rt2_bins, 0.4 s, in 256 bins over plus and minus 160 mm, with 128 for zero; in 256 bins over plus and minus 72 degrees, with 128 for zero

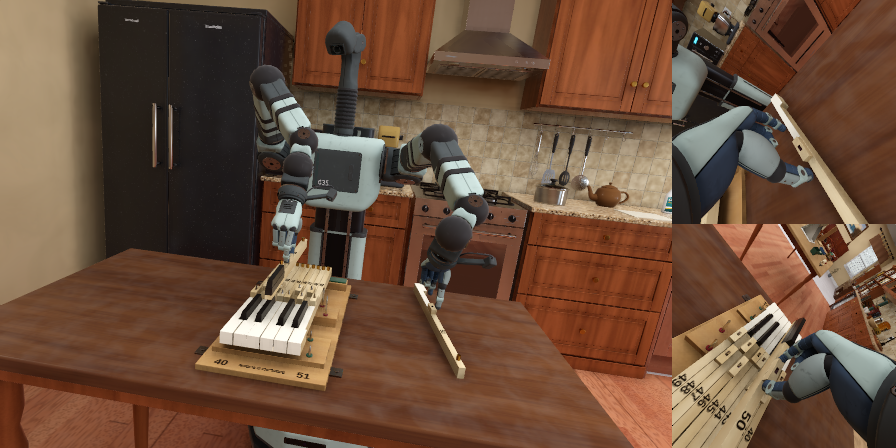R 558 -30 139, -2 0 -100, 100 2 -2, 19, tips 13 17 104, 13 60 105, 6 36 59, -8 30 54. L 474 298 58, 0 0 -100, 99 14 0, 43, tips 12 -1 104, 13 -77 105, 6 -36 62, -8 -34 55. Base. Camera 1372 159 410, -97 -11 -23, -14 99 10

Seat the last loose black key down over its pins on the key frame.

0 129 185 122 128 128 127 243 128 128 128 128 128 128 128 128 128 128 128 128 128 128 128 128 128 128 120 128 128 128 128 128 128 128 128 128 128 128 128 128 128 128
